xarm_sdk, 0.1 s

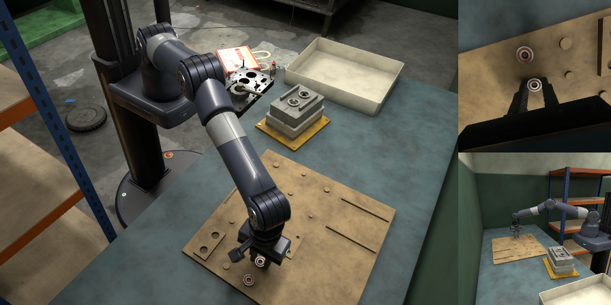R 654 -316 30, 0 0 -100, -100 -4 0, 27. Base. Camera 800 -662 811, -39 56 -73, 82 58 0
arm.set_servo_cartesian([654.3, -316.2, 30.1, 180.0, 0.0, -87.6])
arm.set_gripper_position(206)
base.move(0.0, 0.0, 0.0)

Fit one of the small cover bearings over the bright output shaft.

arm.set_servo_cartesian([654.2, -315.0, 42.0, 179.9, 0.1, -87.1])
arm.set_gripper_position(0)
base.move(0.0, -0.1, 0.0)
